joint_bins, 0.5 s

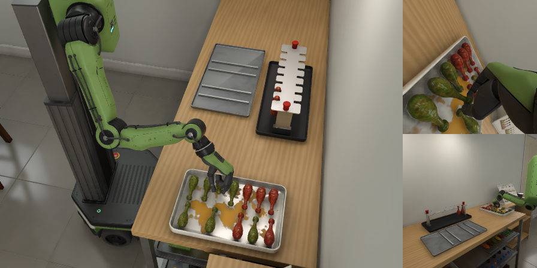R joints 15 31 91 -72 -1, 545 -458 66, -8 -50 -86, 99 -15 0, 7, tips 15 31 124, 15 62 125, 7 44 68, -10 41 61. Torso joints 778. Base. Camera 571 -1230 1200, -7 67 -74, 100 9 -1

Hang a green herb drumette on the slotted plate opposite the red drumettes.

134 123 143 108 126 0 128 128 128 128 128 128 128 128 128 128 128 128 128 128 128 128
